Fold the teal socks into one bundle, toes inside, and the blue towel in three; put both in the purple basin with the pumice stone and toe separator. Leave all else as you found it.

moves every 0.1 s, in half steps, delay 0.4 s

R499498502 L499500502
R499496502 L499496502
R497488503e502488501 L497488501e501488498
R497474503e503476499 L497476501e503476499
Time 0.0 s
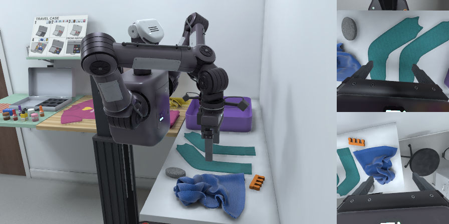C520 R529606462500600500470500405110e453528454 L536631555500600500530500595110e531523623

R497464501e504464499 L497464503e503466499
R499456502e504458501 L499456504e500460500
R499448502e503454505 L499450502e497458503
R499448504e503456505 L499450502e497458503
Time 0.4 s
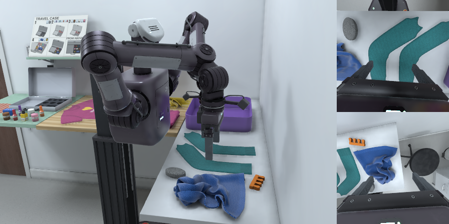C520 R529603462500600500470500405110e453526454 L536628555500600500530500595110e530521623

R497456503e504458501 L499456502e500460500
R497460501e504460499 L497460501e503460499
R498462499e504460499 L497462501e503462497
R499460502e504460499 L497462501e503462499
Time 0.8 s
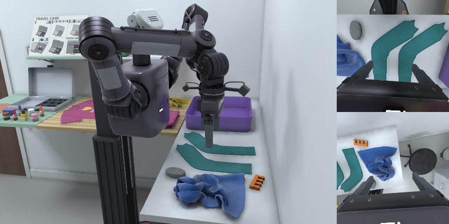C520 R529592462500600500470500405110e453516455 L536618555500600500530500595110e530512624

R499462504e504460499 L499462502e503462497
R497460503e504460499 L499460504e501460498
R497458501e504460501 L499460504e501460498
R499458502e504460501 L497460501e501460498
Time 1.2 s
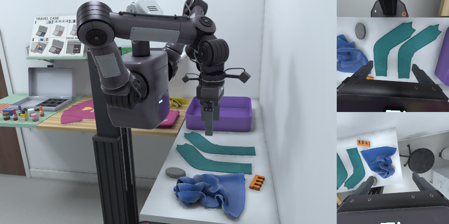C520 R529584462500600500470500405110e453507455 L536609555500600500530500595110e530503624

R499460502e504460501 L497460501e503462499
R499460502e504460499 L499460502e503462499
R497460503e504460499 L499462502e503460499
R497460503e504460499 L497460501e501460498
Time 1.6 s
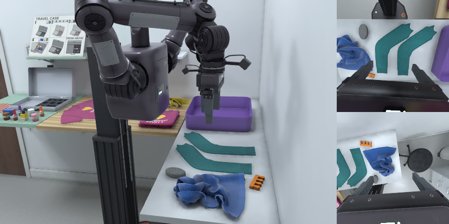C520 R529575462500600500470500405110e453498455 L536600555500600500530500595110e530494624

R497458501e504460501 L497460503e501460498
R497462501e504460499 L497462503e503462497
R499468504e506462495 L499470502e508462494
R499480504e506472495 L499480502e507472492
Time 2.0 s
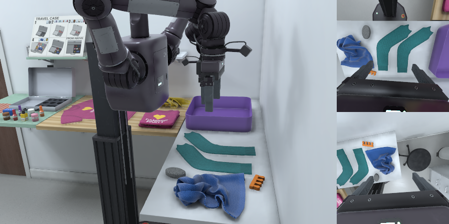C520 R529566462500600500470500405110e453490455 L536591555500600500530500595110e530485624

Re505488497 Le504488495
hold
hold
hold
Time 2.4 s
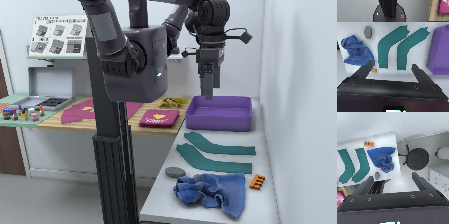C520 R529560462500600500469500405110e453482454 L536585555500600500530500595110e531477623

hold
hold
R498496499
R497498495501502498500
R495498490501504496500
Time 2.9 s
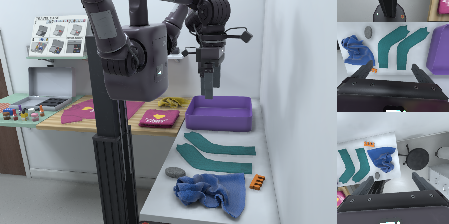C520 R529560462500600500470500405110e453482454 L536585555500600500530500595110e531477623

R491498482501504496500
R487498475502506494500e480506496
R487500469502508492500e473510494
R483502466502510492500e472516489
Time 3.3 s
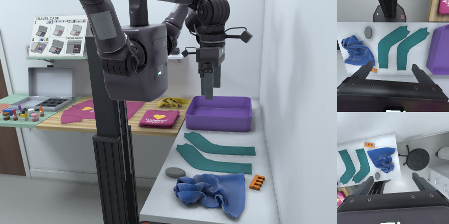C520 R529560460501600501468501405110e452483453 L536585555500600500530500595110e531477623

R482504463505510491500e469520486
R481508461505510491500e463524484
R478514462507510490500e464532482
R476520463507510490500e460538479
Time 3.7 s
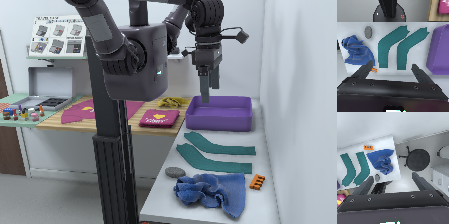C520 R526560453506600503463505407110e445486451 L536585555500600500530500595110e531477623

R477526466509508490500e463542478
R479532473509506490500e465548477
R482540478512506489500e467554477
R485546487514504490500e472558477
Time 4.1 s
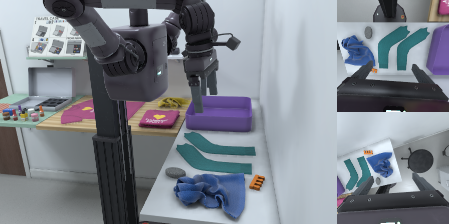C520 R522563444515599508456513411110e436493447 L536585555500600500530500595110e531477623

R491552495513502491500e479562475
R496558505513498491500e487566473
R503560518513494491500e494570473
R510562528513490493500e504570472
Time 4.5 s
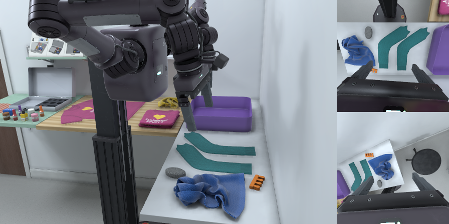C520 R518573438523596517455526415110e428505442 L536585555500600500530500595110e531477623

R517562539513488493500e515570473
R523560549510484495500e523572472
R526558558508480494500e533566475
R527554563506476495500e543554478
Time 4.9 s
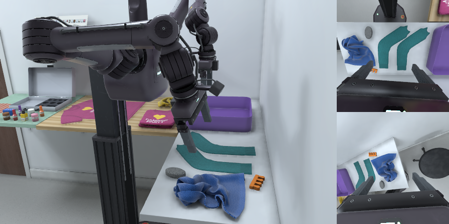C520 R519586441528592528460537416110e426520436 L536585555500600500530500595110e531477623

R527550567503474497500e549546477
R527546569501472496500e554540481
R526540566497470497500e555536484
R520536563492470498500e563526486 Le504500495
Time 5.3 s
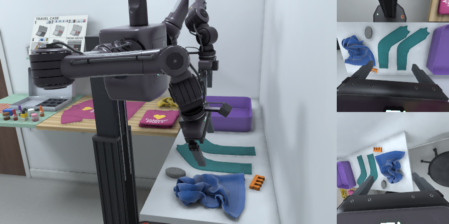C520 R526601455526588539477545414110e432534431 L536585555500600500530500595110e531477623

R515534559490470499500e564512488 Le501502496
R513532554488466498500e568502490
R507530544485468500500e565496493
R505526533483470501500e561490498
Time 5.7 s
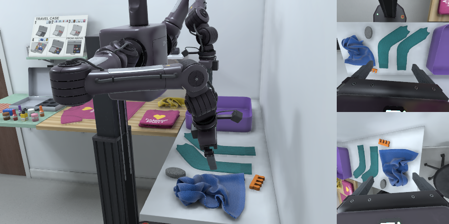C520 R531609467519589542495544410110e444542427 L536585555500600500530500595110e531477623

R502522521481472500500e558482501 Le500502500
R499520510481474500500e551478503
R497518503481476500500e548474506
R497516497479478500500e546470508
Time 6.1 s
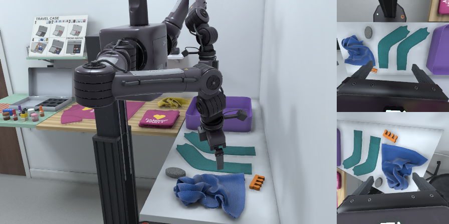C520 R534617476510593536518533408110e458541426 L536585555500600500530500595110e530478624

R497512491479480500500e539470508
R496508486480482502500e534472506
R495506482480484502500e531474508
R496504480483488501500e523472507
